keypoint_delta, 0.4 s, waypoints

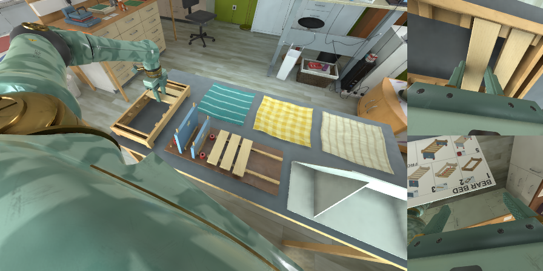R 605 159 20, 10 94 -32, 93 -20 -31, 110. L -210 485 558, 0 100 0, 39 1 92, 39. Base. Head 37 56. Camera 544, 0 83 56, 100 0 0

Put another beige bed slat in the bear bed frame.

R500500500 L499502499496499491504500509 B500500500
